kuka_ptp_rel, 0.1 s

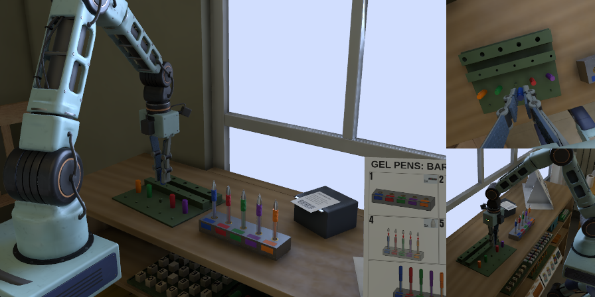R joints -17 25 -4 109 2 46 20, 477 107 96, 1 0 -100, -15 -99 0, 13. Torso joints 284. Camera -509 -759 644, 78 52 -34, 56 -83 -1

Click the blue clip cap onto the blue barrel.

PTP_REL {A1 1.97, A2 -2.05, A3 -0.39, A4 0.78, A5 0.01, A6 1.18, A7 -2.82}
GRIP(0.0)
